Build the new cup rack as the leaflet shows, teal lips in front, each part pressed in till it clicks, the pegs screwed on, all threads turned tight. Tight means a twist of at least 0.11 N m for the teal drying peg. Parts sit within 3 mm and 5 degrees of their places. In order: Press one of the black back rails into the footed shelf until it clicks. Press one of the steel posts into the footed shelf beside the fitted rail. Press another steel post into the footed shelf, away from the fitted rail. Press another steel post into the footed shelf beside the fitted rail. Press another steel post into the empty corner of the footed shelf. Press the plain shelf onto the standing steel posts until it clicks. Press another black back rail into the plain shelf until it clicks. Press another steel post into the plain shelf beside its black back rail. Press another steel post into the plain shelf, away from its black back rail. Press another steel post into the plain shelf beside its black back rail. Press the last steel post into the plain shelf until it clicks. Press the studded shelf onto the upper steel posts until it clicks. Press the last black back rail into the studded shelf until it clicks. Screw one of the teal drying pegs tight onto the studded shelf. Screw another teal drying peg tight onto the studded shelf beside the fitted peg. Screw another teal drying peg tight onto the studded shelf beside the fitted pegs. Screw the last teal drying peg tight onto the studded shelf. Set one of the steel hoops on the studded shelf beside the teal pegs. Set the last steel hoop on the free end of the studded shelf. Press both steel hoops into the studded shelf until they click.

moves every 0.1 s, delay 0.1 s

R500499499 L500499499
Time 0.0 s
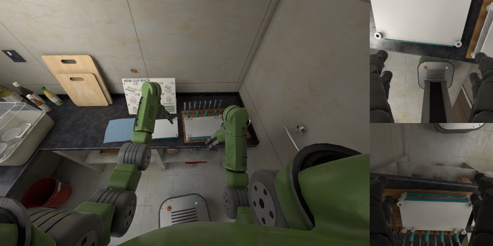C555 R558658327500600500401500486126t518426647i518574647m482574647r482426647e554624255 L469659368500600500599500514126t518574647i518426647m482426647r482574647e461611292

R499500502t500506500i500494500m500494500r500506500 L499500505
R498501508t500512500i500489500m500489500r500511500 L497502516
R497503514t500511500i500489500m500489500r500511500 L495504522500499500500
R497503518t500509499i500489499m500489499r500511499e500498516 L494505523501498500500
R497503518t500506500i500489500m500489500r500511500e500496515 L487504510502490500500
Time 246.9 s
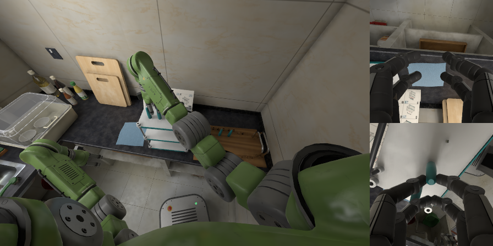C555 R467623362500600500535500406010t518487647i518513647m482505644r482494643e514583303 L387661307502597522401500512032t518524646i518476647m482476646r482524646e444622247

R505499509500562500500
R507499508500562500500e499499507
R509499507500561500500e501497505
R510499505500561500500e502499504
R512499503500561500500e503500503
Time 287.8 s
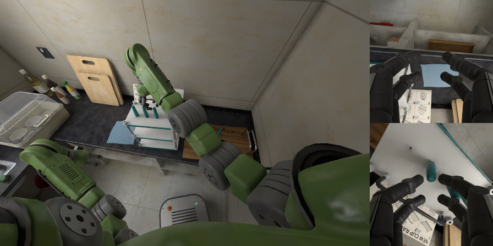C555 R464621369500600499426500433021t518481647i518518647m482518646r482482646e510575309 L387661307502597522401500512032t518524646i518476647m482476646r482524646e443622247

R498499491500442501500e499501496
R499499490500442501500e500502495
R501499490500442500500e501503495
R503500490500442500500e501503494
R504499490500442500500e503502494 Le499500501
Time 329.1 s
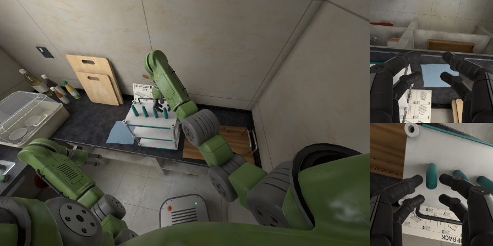C555 R481626368500600500401500485024t518480647i518520647m482520647r482480646e521581305 L386660307502597522401500512032t518524646i518476647m482476646r482524646e443621247

R502499499500501500500m500495500
R502499499500502500500t500505500i500494500m500495500r500505500
Rt500505500i500499499m500495500r500505500
R502500499501502500500t501500500m500495500r500505500
R502500499500502500500t500506498i500489496m500492497r500508497
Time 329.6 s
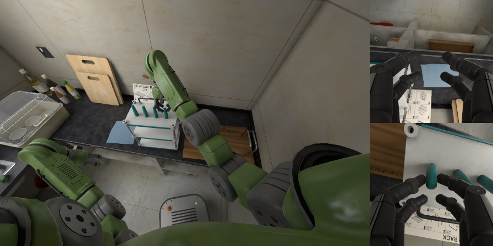C555 R481626368501600500401501487014t518486647i518516648m482514647r482486647e521581305 L386660307502597523401500512032t518524646i518476647m482476646r482524646e443621247

R502499499500503501500t500517491i500471486m500477487r500523487
R502499499500505501500t500528484i500458474m500465476r500535476
R504499499500515500500t500530481i500456470m500466475r500534475
R506499498500526500500t500530481i500456470
R507499498500536500500t500530482r500532477
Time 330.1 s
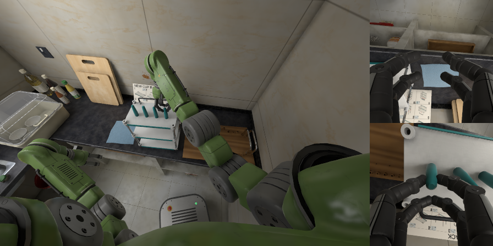C555 R482626368500600500400500499010t518488646i518514646m482505643r482495643e521583305 L386660307502597522401500512032t518524646i518476647m482476646r482524646e443621247

R508499497500542500500e502505499
R507499495500544500500e503502497
R507499494500544500500e503501496
R506499494500545500500e503501496
R505499493500546500500e502501497
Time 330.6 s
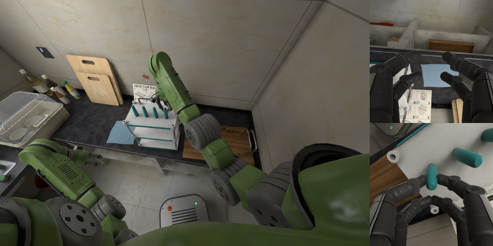C555 R484626367500600500424500565010t518488646i518514646m482505643r482495643e523586303 L386660307502597522401500512032t518524646i518476647m482476646r482524646e443621247

R505499492500545500500e502502497
R503499492500544500500e501503496
R502499493500540500500e500505497
R502499493500533500500e499506500 Le499501501
R502499495500520500500
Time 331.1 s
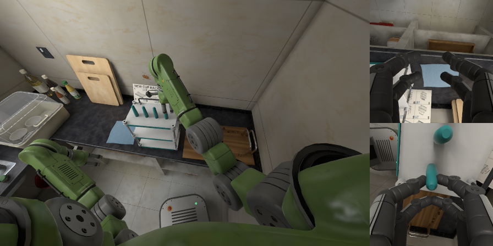C555 R486626364500600500493500600010t517488646i518514646m482505643r482495643e524588301 L386660307502597523401500512032t518524646i518476647m482476646r482524646e443621247

hold
hold
hold
R502499498499504500500
R501499497499509500500
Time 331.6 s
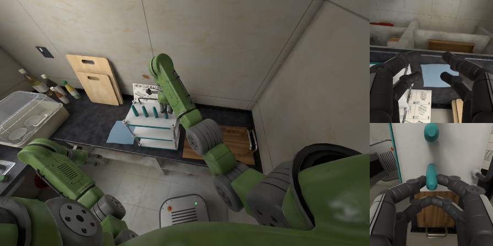C555 R486626363500600500510500599010t517488646i518514646m482505643r482495643e524589300 L387660307502597522401500512032t518524646i518476647m482476646r482524646e444621247

R501499497500511500500
R501499497500511500500
R502499497500507500500
hold
hold
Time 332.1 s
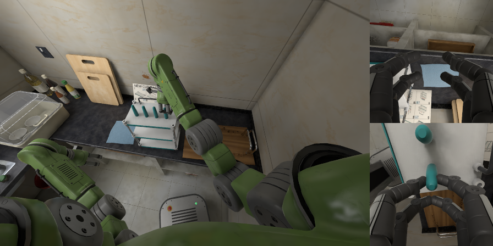C555 R485626362500600500525500597010t516488646i518514646m482505643r482495643e524589300 L387660307502597522401500512032t518524646i518476647m482476646r482524646e443621247

R502499498500501500500t503530482i499456471
Ri499456471
Rt502523488i499465480m500474484r500525484
Rt501508497i499487495m500490496r500509496
R502499498500500500500t500499500i500499500m500501500r500500501
Rt500499500i500501500r500499500
Rt500498499i500501499m500501499r500499499
Rt500498499i500501499m500501499r500498499
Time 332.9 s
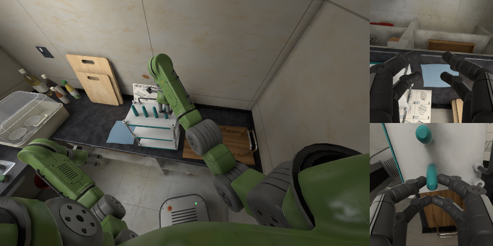C555 R485625362500600500525500597014t516486646i518516647m482507644r482494644e524589300 L387660307502597522401500512032t518524646i518476647m482476646r482524646e444621247

Rt501494500i500504500m500507501r500493501
Ri500505500m500510502r500490502
Rt502496501m500510503r500490503
R501496499t502500501i500499500m500506502r500494502
R501486499
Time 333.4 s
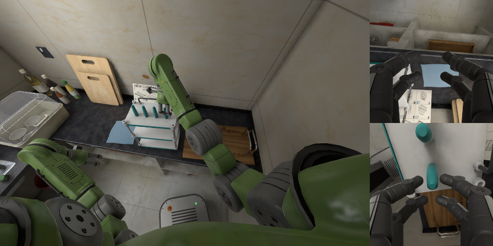C555 R485626362500600500525500597025t517480646i518521647m482516645r482485645e524589300 L386660307502597522401500512032t518524646i518476647m482476646r482524646e443621247

R503478499500499500500m500501501r500498501
R506478499500498500500
R513488499500494499500
R528506499500486497500m500501500
R542522499500478495500
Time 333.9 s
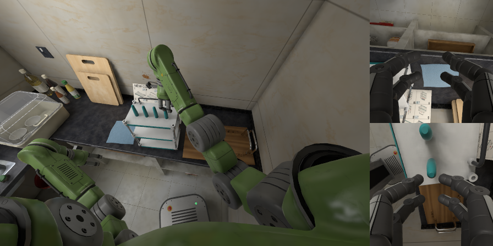C555 R488618362501600500521500598022t519481647i518519647m482518647r482481647e525583300 L386660307502597522401500512032t518524646i518476647m482476646r482524646e443621247

R552532499500473494500
R557535498499470494500
R558536497498470493500
R558535497498470493500
R558534497497470493500
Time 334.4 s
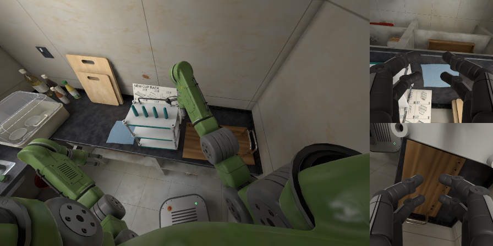C555 R513633362510599502474501597022t519481647i518519647m482519647r482481647e536592292 L386660307502597523401500512032t518524646i518476647m482476646r482524646e443621247

R559533496496470493500
R559531495496471492500
R560530494495471492500
R561528492495471492500
R562526491494471492500
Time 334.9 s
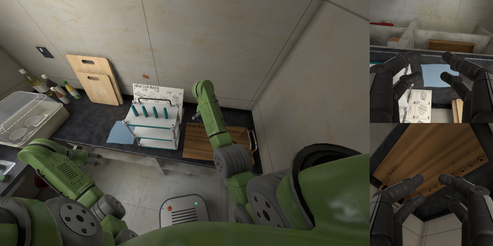C555 R544650360521598503429513569022t519481647i518519647m482519647r482481647e547601283 L386660307502597523401500512032t518524646i518476647m482476646r482524646e443621247

R563524489494472492500
R563523487493472492500
R562520484493472492500
R561519483492473492500
R559518482492475492500
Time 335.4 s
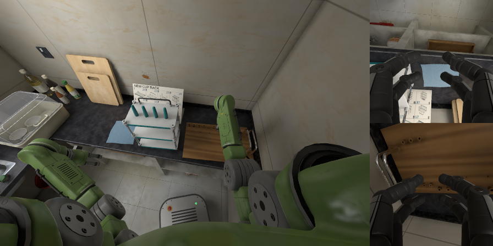C555 R576663353531595505407529524022t519481647i518519647m482519647r482481647e554606273 L386660307502597523401500512032t518524646i518476647m482476646r482524646e443621247

R552517483493478493500
R539513486494483495500
R525508490496489496500
R513503495498495497500
R504501498
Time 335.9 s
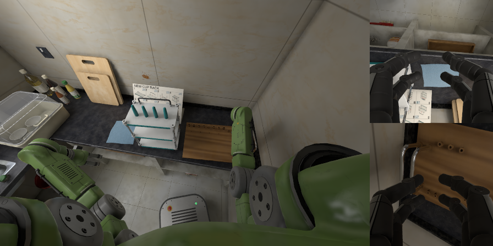C555 R599671346538592506409538487022t519481647i518519647m482519647r482481647e557609267 L386660307502597523401500512032t518524646i518476647m482476646r482524646e443621248

hold
hold
hold
hold
R499500499
hold
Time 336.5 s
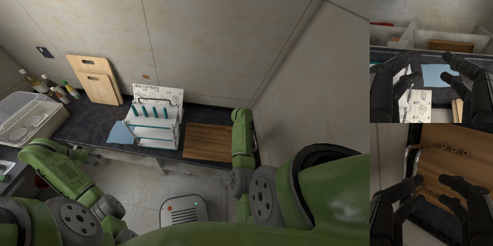C555 R601671346539592506409540485022t519481647i518519647m482519647r482481647e557609267 L386660307502597522401500512032t518524646i518476647m482476646r482524646e443621248

hold
hold
B500501500
B499510500
B499524500
B498538500
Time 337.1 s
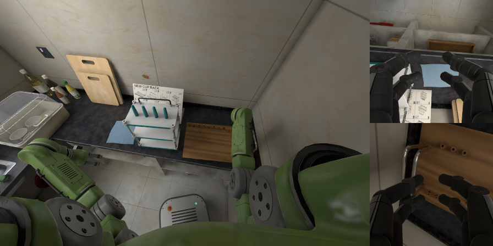C555 R600671345539592506409539485022t519481647i518519647m482519647r482481647e556609267 L386659307502597522401499512032t518524646i518476647m482476646r482524646e442621247

B498547500
B498552500
B498550500
B498542500
B499529500
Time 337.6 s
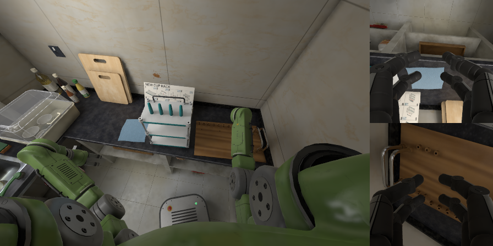C555 R601670346540592506410540485022t519481647i518519647m482519647r482481647e559609267 L387660307503597523401500512032t518524646i518476647m482476646r482524646e444621248

B500513500
hold
hold
hold
hold
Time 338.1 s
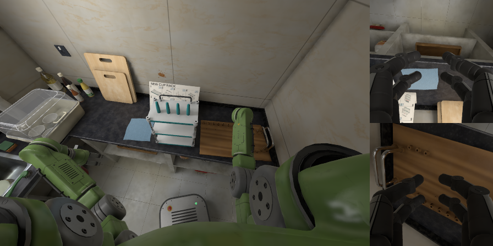C555 R601672346539592506409539485022t519481647i518519647m482519647r482481647e558609267 L387659308502597522401499512032t518524646i518476647m482476646r482524646e443621247

hold
hold
hold
hold
R503501500
